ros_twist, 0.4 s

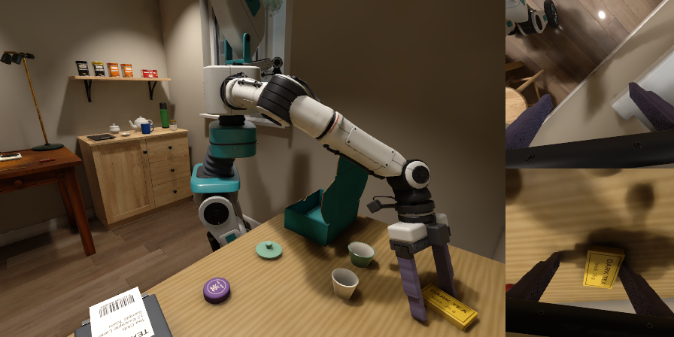R 389 -723 18, 12 -37 -92, 95 31 0, 97. L 350 459 310, 0 0 -100, 0 100 0, 128. Base. Camera -30 -1036 426, 15 94 -32, 99 -15 0

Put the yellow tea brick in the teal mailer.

right_twist: {linear: {x: 0.018, y: -0.003, z: 0.069}, angular: {x: 0.00, y: 0.00, z: 0.00}}
right_gripper: {position: 0.097}
left_twist: {linear: {x: 0.000, y: 0.000, z: 0.000}, angular: {x: 0.00, y: 0.00, z: 0.00}}
left_gripper: {position: 0.128}
cmd_vel: {linear: {x: 0.000, y: 0.000}, angular: {z: 0.000}}
